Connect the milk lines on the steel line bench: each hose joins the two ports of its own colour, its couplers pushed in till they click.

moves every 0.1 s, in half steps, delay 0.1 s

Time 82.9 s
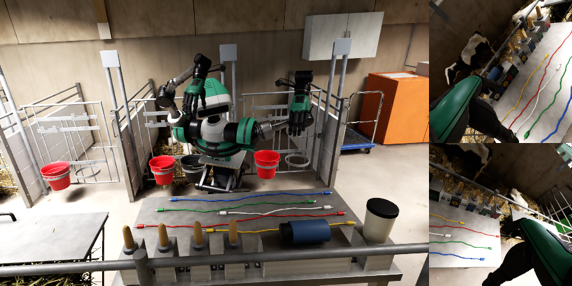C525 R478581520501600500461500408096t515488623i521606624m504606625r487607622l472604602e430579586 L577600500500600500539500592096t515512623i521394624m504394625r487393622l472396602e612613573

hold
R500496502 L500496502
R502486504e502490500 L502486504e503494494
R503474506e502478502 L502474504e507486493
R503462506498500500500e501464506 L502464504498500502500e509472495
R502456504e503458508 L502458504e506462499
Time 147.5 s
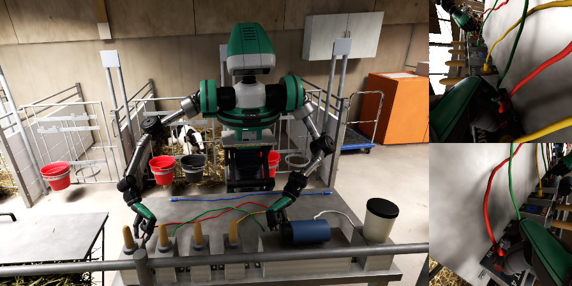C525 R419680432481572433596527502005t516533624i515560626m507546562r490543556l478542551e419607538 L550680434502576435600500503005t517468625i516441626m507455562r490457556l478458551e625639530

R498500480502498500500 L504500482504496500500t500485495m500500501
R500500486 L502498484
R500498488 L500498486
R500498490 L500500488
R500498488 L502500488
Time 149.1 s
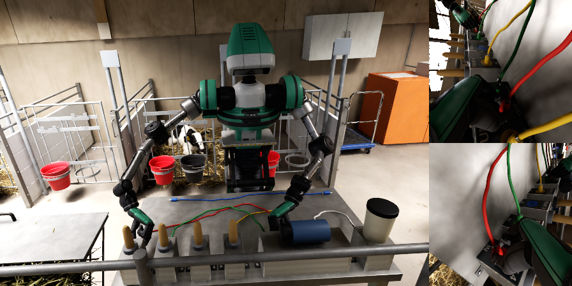C525 R419680425482573434596527504004t518534624i516560625m507546563r490543556l478542551e425611529 L551680428503578437600500505004t518467624i516442626m507455563r490457556l478458551e622637524

R500498494t500518494i503481493 L502500494t498480493i504520492
R500498502496500500500t500504499i501495499 L500500502496498500500t500495499i501505499
R500502512490500500500t500499500i500501500e480492528 L500502514490500500500t501501500i499500500
R500506522486498500500t500499500i499501500 L502506528482504498500t501501500i498499500
R500508532482498500500t500499500i499502500 L504508538476506498500t501501499i499499499
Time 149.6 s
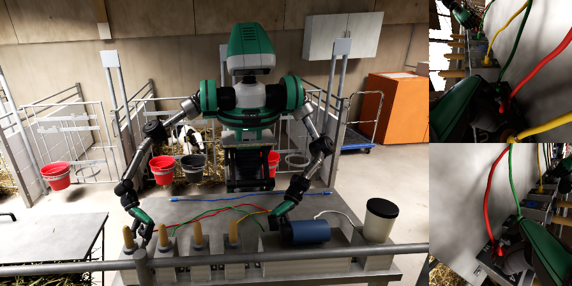C525 R419680426482569430596528503007t517532624i516562626m507546563r490543556l478542551e423610532 L551680429503574433600500505007t517469625i516439626m507455563r490457556l478458551e623638527

R500506532480498500500t501498500i500502500 L504506540476506500500t501502499i500498499
R500502522486498500500t501497499i500504499 L502502526484504500500t499505500i499494499m500500502r500501502l500501501
Rt500497500i500503500m500500502r500499502l500499501 Lt498503501m500502506r500504504l501503503
Rt498498500i499502500m500498507r500498506l501498505 Li499496500m500501504r500501505l500501504
Rm500498507r500498504l500499503 Lt498500500i500499500m499501507r500501503l500501503
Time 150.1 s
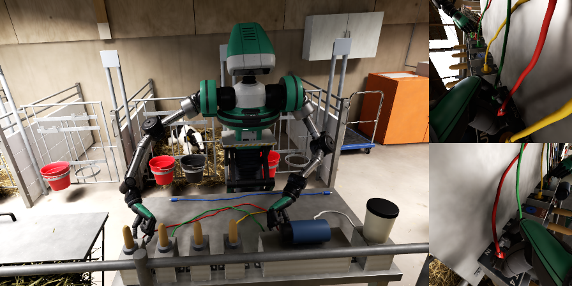C525 R419681432483561423596528501012t518529624i516566625m507545564r490543557l478542552e419609541 L552681436502564423600500502014t517473625i515434625m507456567r490459559l478460553e627640535

Rt498499500m499499507r500497504l501498505 Lr500499505l500499504
Rm499500505r500498504l500499504 Lm500500505l501501504
R500498502m500499503 Ll501501504
R500498502m500500502l500500502 Lm500500502r500500502
Rr500500502l501500501 L500500500m500500502
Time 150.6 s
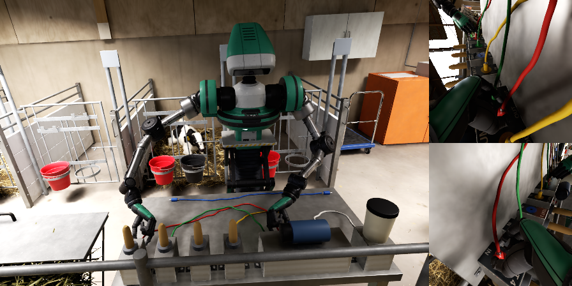C525 R419681432483561423596528501012t516528624i515566626m506543573r490539564l478539558e419609541 L551681435501564423600500502013t516473624i515433625m507457573r490459564l479461559e627640535

Rm500501501l501500501 Lr500501501
Rr500501501 Lr500501501
Rr500501501
Rt499504500i500495500 Lt500495500i500504500
R502498498 L502496500
R502498496502500498500i501494500 L502496500500502500500t500495500i500504500
Rt500503500i501494500 Lt499495500i500504500
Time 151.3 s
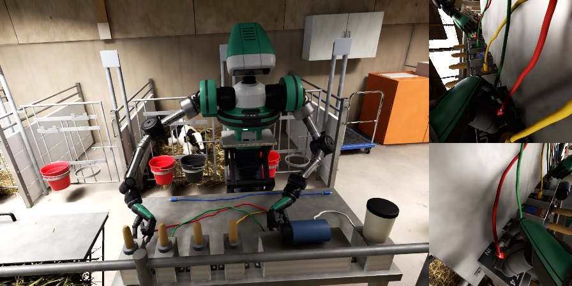C525 R419681431483561423596528501008t515530624i515563626m507544574r490540566l479539559e419609541 L551681435501564423600500502009t516470625i515436625m507457574r490460566l479461559e627640535

R500500498500500500500t500503500i500494500 L500500498t499496500i500504500
Ri500494500 Lt499496500i500505500
R500498496t500503501i501494500 L500498496t500495500i500505500
R500496492t500503500i500499499 L500494492t500501500i501505500
R500494486t500504499i501493498 L502494484t500494498i501505498
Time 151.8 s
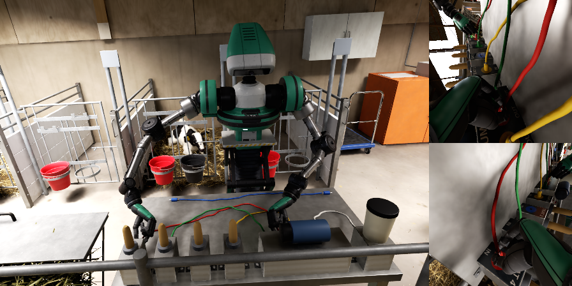C525 R419681431484562423596527502001t515534624i516556626m506544574r490540566l479539559e420610540 L552681435501564423600500501001t515465625i516441626m507457574r490460566l479461559e628640535

R500494476t501515495i503483493m500500498r500500498l500500498 L504494474t501483493i503516493m500500497r500500498l500499498
R502496470t502524489i505473487m500500497r500500497 L508496468t501471487i504523488r500500497l501500497
R502496466t502529487i505469484m500500497l501500497 L508498466t501470486i505527487m500500497l501500497
R500498464i505470484m500500497r500500497 L508500464t499476490i503522490m500500497r500500497l501500498
R500498462m500500497r500500497l501500498 L508502460498498500500t499482493i502517493m500500497r500500497l500500498
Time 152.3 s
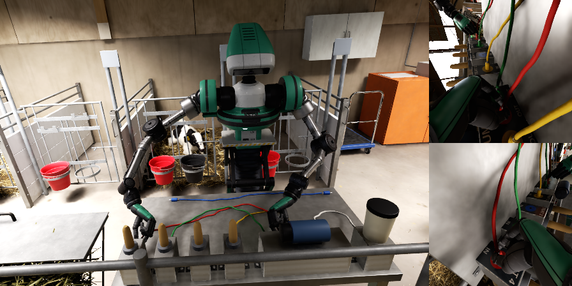C525 R419680430484563424596527502000t517535624i518553626m507544571r491540563l479539557e421611537 L551680434500565424600500500000t519463624i517443625m507457572r490460563l479461557e627638532

Rm500500497l500500498 Lt498488496i501512496m500500497l500500498
R498496468m500500497r499500497l500500498 Lt497494498i499506498m500500497r500499498l500499499
L508500468i499507498m500500499r500499500
Rm500500497r500501497l500501498
Lm500500502r499500501l500500501
R498496478t501525490i504474487l500500499 L506498480t498497499i500504499m500500501
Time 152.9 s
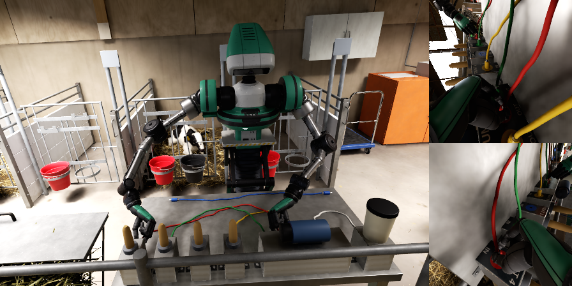C525 R420680429484563424596527502000t517535624i517553626m507544566r490540559l479540554e422611536 L552680432500565424600500500000t519464624i517441625m507456568r490459561l479460555e627638531

R500498500t499510496i501491495m500500503r500500502l500500502 L502498498t501500500i501500500m500500499r500500499l500500499
R502494512t498493500i498512500m500500506r499499506l500499506 L500494510t500501500i500499500l500500499
R504490514t498486501i498519500m500501507 L500490512t500502500i500499500m500500499
R506476520500502500500t498485500i498521500 L502478520t500503500i500498500
R506462532504506500500t499489500i499512500m500500502r500500502l500500502 L504464532500496500500t500503500i500497500
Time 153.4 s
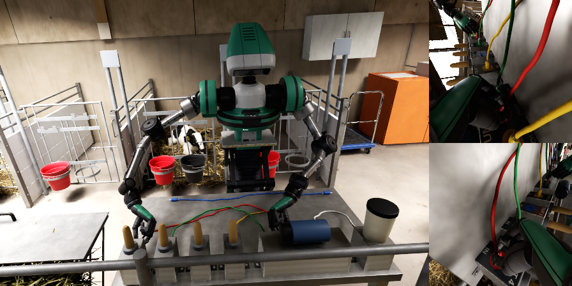C525 R420680429484562423596527502008t516530624i516562625m507544570r490540563l478539558e419609540 L552679433501564424600500501002t519465624i517439626m507456567r490459560l478460554e628639534

R512456544512512498500t500497500i500503500m500500501r500500502 L516456550500486500500t498509500i499491500m500500503r500500502l500500502e510516550
R518460556522524496500m500499501 L534454566502474502500t497511501i498490500m500500505r500500503l501501504e510524580
R520466564530534496500r500501501 L554462576502466502500m500500505r500500503e511524600
R522472564530536498500m500499501 L570474578502460502500t498506500m500500504e507518610
R524480564530538500500 L578488574502456502500r500500502l500500502e501512612
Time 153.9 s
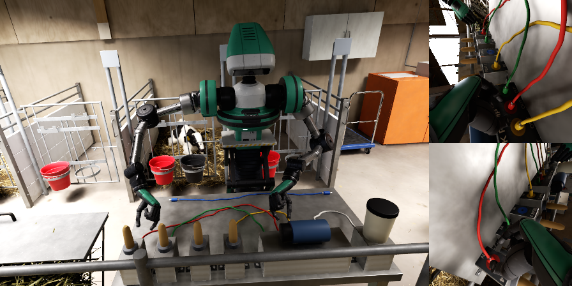C525 R423670443472573437596527489023t515521624i515573625m507544573r490540565l478539559e412593550 L559668448512565425598501517018t517476625i516429626m507457572r490459563l479461557e631643550

R524488564528540502500 L578494570502456502500e491506612
R522494566524542506500 L574498568504456502500r500500502
R522496566522542508500 L572500566504456502500t499500500
R522496568516544510500 L574500558504456502500
R522498568510546510500 L574498544502456502500
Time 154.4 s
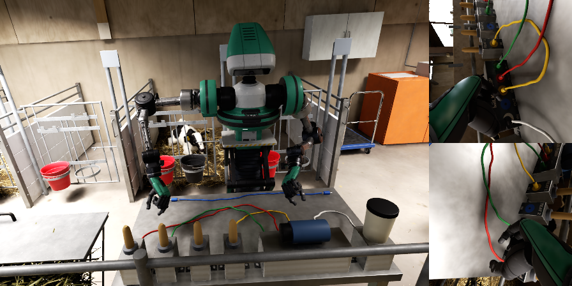C525 R428667462452582469585536462022t515521624i515573625m507543574r490540566l478539560e410581556 L580666468538568437584503554021t516479624i515428626m507457574r490459565l479461559e629644579

R524498570504546512500 L574500528502456502500
R524498570496546512500 L572500516504456500500
R524498566488546512500 L572500512504456502500
R522500560484544510500 L574498514504456502500
R520500544480542508500 L576498520504456502500
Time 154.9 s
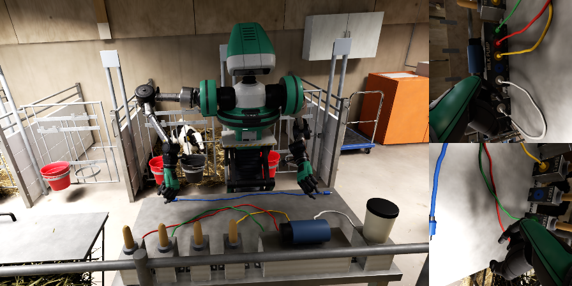C525 R434667482436577493559543431022t515521624i515573625m507543574r490540566l478539560e411573560 L601666476557571459556503583021t515479624i515428626m507457574r490459566l479461559e618644592

R520498522474540506500 L578498526504456502500
R520502516472538504500 L578508536504456502500
R518510526470536504500 L578520550502458500500e488486532
R516526534468536502500 L564538562502462500500e498476542
R514544540468536498500 L538560570502468502500e504470546
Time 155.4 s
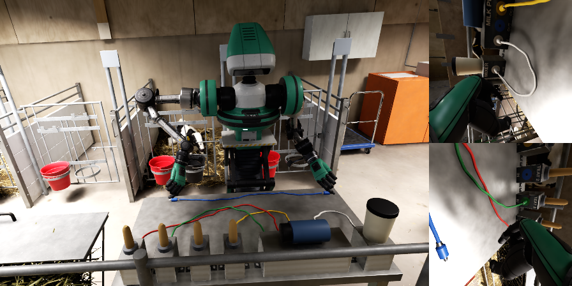C525 R439668491431573500527526407022t515521624i515573625m507543574r490540566l478539560e410578558 L622668486566574486519501598021t515479624i515428626m507457574r490459566l479461559e610643598

R508552546470532498500 L516564572502476502500e496464552
R502550554474524498500 L504548572502486500500e494458554
R500544550482516498500 L500532562e500458548
R500538540492508498500 L500524548e502466536
R502526524498504500500 L500516530e498478522
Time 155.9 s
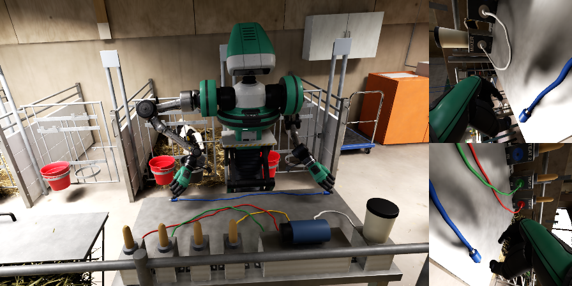C525 R441680504433574499503501400022t515521624i515573625m507543574r490540566l478539560e411590557 L627681505567574499501500600021t515479624i515428626m507457574r490459566l479461559e610633612

Le496492508
hold
R500500498 L500500498500498500500
L500500500
hold
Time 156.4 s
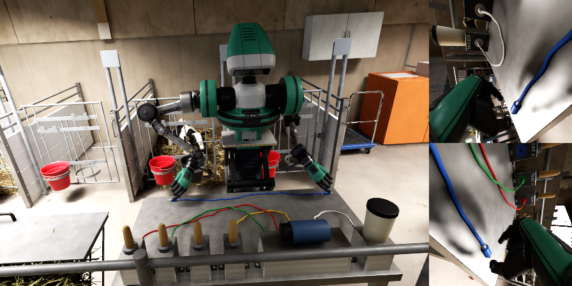C525 R441684507433574499501500400022t515521624i515573625m507543574r490540566l478539560e411593557 L627683509567574500500500600021t515479624i515428626m507457574r490459566l479461559e609630615

hold
hold
R500500498 L500500498
hold
R500500498
L502500500
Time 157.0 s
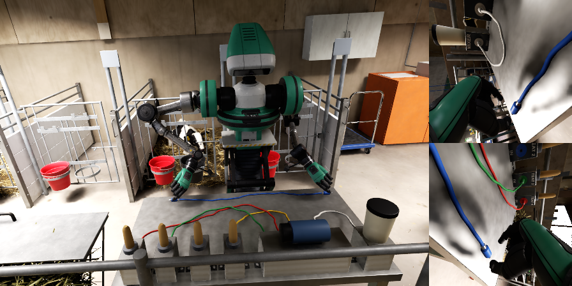C525 R441684507433574499501500400022t515521624i515573625m507543574r490540566l478539560e411593557 L627683509567574500500500600021t515479624i515428626m507457574r490459566l479461559e609630615

hold
R500502500t500503500i500497500 L500502500t500498500i500503500
R500514500t500505500i500495500 L500516500t500495500i500506500
R498528502t500505500 L500530498
R498530502t500505500i500495500 L500532498t500496500i500506500
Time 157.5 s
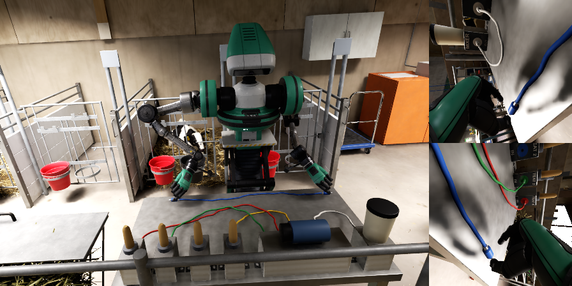C525 R441686507433574499501500400017t515524624i515569625m507543574r490540566l478539560e412594556 L627686509567574500500500600017t515476624i515431626m507457574r490459566l479461559e609631615

R500524500t500504500i500495500 L500526500t500496500i500506500
R500516500t500504500i500495500 L502518500i500506500
R500508500t500504500i500495500 L502510500t500496500i500506500
Rt500504500i500495500 Lt500496500i501506500
R500502502t500505500i500494500 Lt500496500i501507500
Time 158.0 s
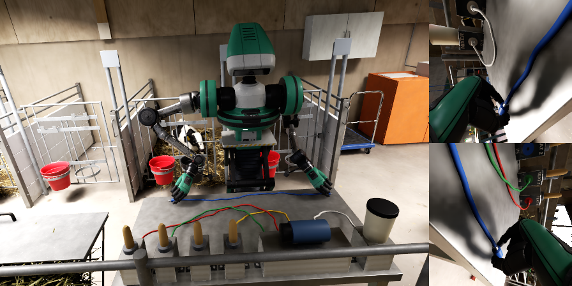C525 R441691507433574499501500400008t515530625i515563626m507543574r490540566l478539560e412598556 L627690508567574500500501600008t515471624i515439626m507457574r490459566l479461559e608632614

Rt500505500i501493500 Lt500500499i501505499
Rt501502499i501496499 Lt501489497i502514495m500500499r500500499l500500499
Rt501512496i502486495m500500499r500500499l501500499 Lt502478492i504523489m500500497r500500497l500500497
Rt503523491i505476489m500500497r500500497l501500497 Lt503470488i506530485l501500497
Rt503529487i506470485 Lm500500497r500500497
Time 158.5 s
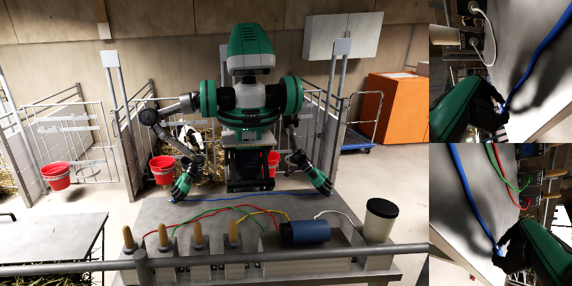C525 R441691506433574499501499400004t515533624i515560626m507543573r490540565l479539559e413598556 L628689508568574499500502600004t514469624i521443626m507457572r490459564l479461558e608632613

Rt503528488m500500497r500500497 Lm500500497r499500497l501499498
Rm500500497r500500497l501500498 Lt508472489m500500497l500500498
Rt505528488m500500497l501501498 Lt509472489i505528486m500500497r500500497l500500498
Rm500500497r500500497l501501498 Lm500500497l500500498
R500500500i506471486m500500497r500501497l500500498 L502502500t507471489m500500497r500499497l500499498
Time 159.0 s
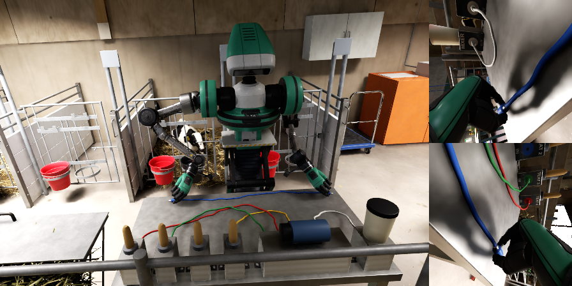C525 R441691506433574499501499400003t514534624i516560625m507544568r490540561l479540555e412598556 L627690508567574499500501600004t511469624i516443625m507456568r490459560l479460554e608632614

R504484486 L500488488
R508462470m500500497r500501497l500500498 L498470474t505471488m500500497r500499498l500499498
R510444456502496500500t503521492i504478491m500500497l500501498 L494450462t505474490i505526488m500499498r500499498e512522470
R512438448506490498500t502513496i502486495 L488440452502502500500t503483495i503518493m500499498l500499498e516528462
R514446446516478496500m500501498r500501499l500501499 L478440444502518498500t503487496i503514495r499499499
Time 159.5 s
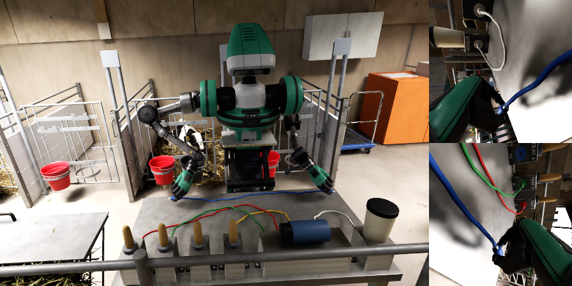C525 R442682500433574499503501400003t515533624i516560626m507544564r490541557l479541552e412595555 L626683502567574500500500600005t512469624i516443625m507456564r490458557l478459552e609635610

R518460448524466496500t503513496l500501499 L468448438502534498500r499499499
R522472450528460494500t503515495i503484494r499501499 L460464440502540498500t502487496
R524478450528458492500t503518494i503482493r499501499 L456478442504542498500t502486496i501516494
R524484450526458488500t502521493i504479492 L454488446504542498500t502483495i501518492
R524488450526458486500t502524491i504476490 L454492448502542498500t503480493i502521490
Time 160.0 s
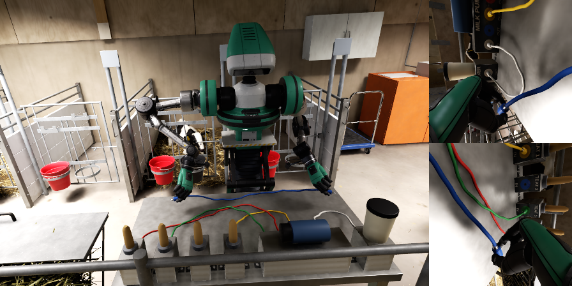C525 R448673485438578495536523409004t516533624i516560625m507545563r490542556l478542551e411587555 L616672485566573481532497595005t511469624i517443626m507455563r490457556l478458551e620640598

R526492450524458484500t503526489i505474488 L454496450502542498500t504477492i504524489
R528494448520458482500t504528488i503471486 L454498452502542498500t505474490i505526487
R530496446516456478500t505528488 L454500452504542498500t506471489i506528485
R530496444512456476500 L456500452504542498500
R532498442504456474500 L456502452502542498500
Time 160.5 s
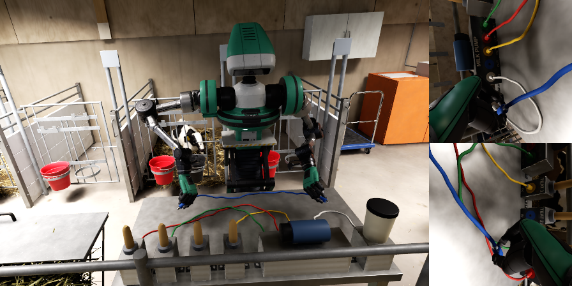C525 R457672471455589490571529436004t515533624i516560625m507545563r490543556l478542551e411589551 L603672471556572459565493575004t508469623i516444625m507455563r489457556l478458551e632640583

R534498442496458472500 L456502452502544500500
R536498442488460474500 L456500452504544500500
R536500442480460476500e510522474 L456500452504542500500
R534502444472462478500 L454500450504542500500
R532502442466466480500 L454500446504542498500
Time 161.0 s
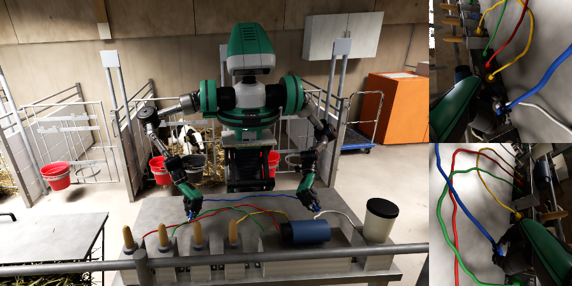C525 R467671454484594469594505467004t515534624i516560626m507545563r490543556l478542551e414596545 L591672457538572442589489544004t507469623i516445625m507455563r489457556l478458551e642636564

R530510446464468484500 L454504444502542498500
R528514444462470486500t505525490i505474489 L454510442502542500500
R522522450464474490500t504522491i504477490r500501500 L464518444504538500500
R516528458468478494500t503514496i503485495 L474526450502532500500
R508530468478486498500t501513496i502486495 L486530462502520500500
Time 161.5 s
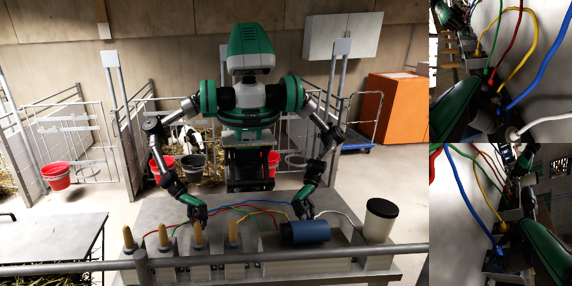C525 R475675438508579439599487495004t516533624i516560626m507545562r490543556l478542551e419609540 L579675442516573434599486509004t507469623i516445625m507455563r489457556l478458551e643632544

R504528478486492500500t501513496 L494528474502510500500
R502516488 L498516488t508474490i505524488
Lt507482495i503517493m500499499
L500500502t506487497i503513496r500499500
Li502513495
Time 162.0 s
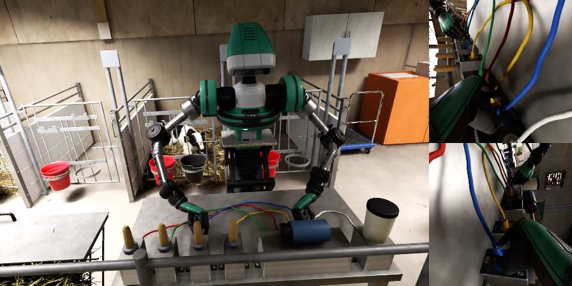C525 R476679434511574433599486502005t516533624i515560626m507545562r490543556l478542551e425617538 L577680437512574434599486501005t508469623i516444625m507455562r490457556l478458551e640632537

hold
Li501513495
hold
R500500498 L500500500496498500500
R500500494500496500500 L502502498490490500500
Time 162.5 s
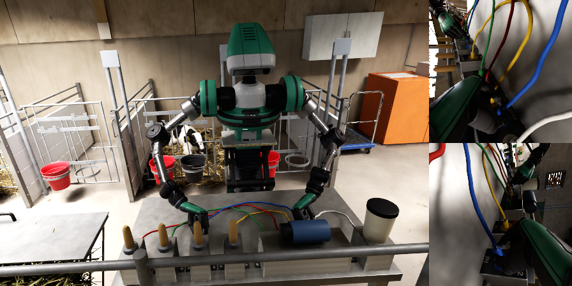C525 R476679434511574433599486501005t516533624i515560626m507545562r490543556l478542551e424617538 L577680437512574433599486502006t509470624i516444625m507454562r490457556l478458551e640632537

R500500492500494500500 L502504496486484500500t502486496m500500501
R500500490500494500500 L502506494486482500500
R500500488 L502504490490486500500
R500500486502498500500 L502502488494492500500
R500500486 L500500486
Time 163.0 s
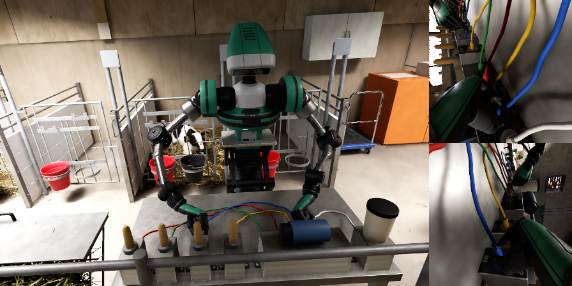C525 R476680431514574434599486505005t516533624i515560626m507545562r490543556l478542551e426619536 L578681435520567428598487516006t508470624i516444625m507454563r490457556l478458551e637636542

R502500486500500500500 L500500486
R500500488 L500500488
R500500490 L496500488
R500500488t499514496 L494498488
R498498484t499516495i503483494 L494498486t503485496i503514494
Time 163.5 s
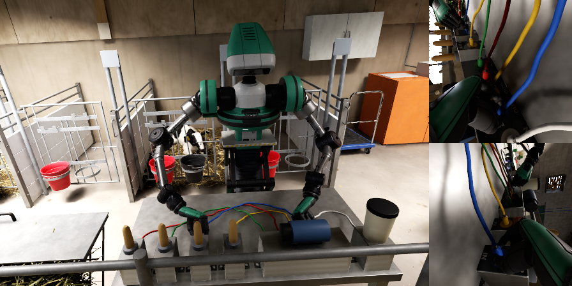C525 R476680428514574435599486506004t517533624i516560626m507545562r490543556l478542551e429620533 L578681432521566428598487516006t509470624i516444625m507454563r490457556l478458551e635637539

R498498482t499519493i503480492 L496498484t502481494i503517492
R498500478t499522492i504478491 L500500480t501477492i503520491
R498500478t500525490i505475489 L500500480t501474491i503521491
R498500484t500527489i505472487 Lt502471489i504523488
Rt500529488i506471486 Lt502469488i503525487
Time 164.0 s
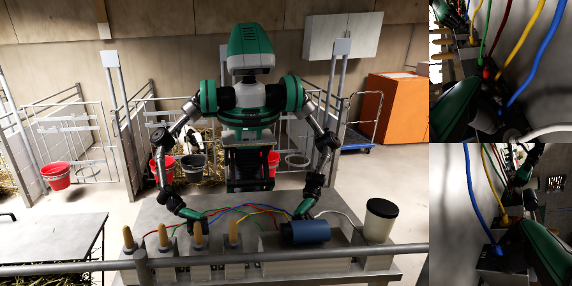C525 R477680426514574435599486506004t518533624i516560625m507545562r490543556l478542551e430621531 L578681430521566428598487517006t511471624i518445625m507454563r490457556l478458551e634637537

Rt499528488
hold
R498500488t499518494i503482493 L500500490t501481494i502516493
R498498496t500503499i501497499 L500500498t500497499i500503499
R500498506496502500500t500499500i500501500 L502500506498504500500t500501500i500499500
